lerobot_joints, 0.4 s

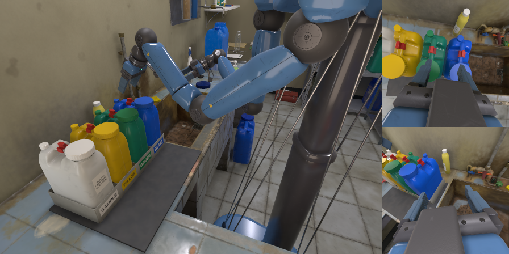R joints 52 -4 133 54 -91 -47, 430 -412 662, 86 23 -45, 26 -97 0, 94. L joints -33 40 94 -6 -102 11, 611 -130 719, 51 -17 -84, -32 -95 0, 67. Torso joints 826. Base. Camera 261 671 1039, 9 -84 -53, -99 -10 -1
{"right_j1.pos": 52.0, "right_j2.pos": -4.3, "right_j3.pos": 133.2, "right_j4.pos": 54.2, "right_j5.pos": -90.9, "right_j6.pos": -46.8, "right_grip.pos": 100, "left_j1.pos": -32.6, "left_j2.pos": 40.0, "left_j3.pos": 94.0, "left_j4.pos": -6.4, "left_j5.pos": -102.2, "left_j6.pos": 11.2, "left_grip.pos": 71, "t1.pos": 826.4, "forward.pos": 0.0, "left.pos": 0.0, "turn_left.pos": 0.0}

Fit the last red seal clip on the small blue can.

{"right_j1.pos": 51.9, "right_j2.pos": -4.3, "right_j3.pos": 133.2, "right_j4.pos": 54.2, "right_j5.pos": -90.8, "right_j6.pos": -46.8, "right_grip.pos": 100, "left_j1.pos": -26.1, "left_j2.pos": 27.8, "left_j3.pos": 119.6, "left_j4.pos": -4.8, "left_j5.pos": -105.0, "left_j6.pos": 5.7, "left_grip.pos": 100, "t1.pos": 826.5, "forward.pos": -0.1, "left.pos": -0.1, "turn_left.pos": 0.0}
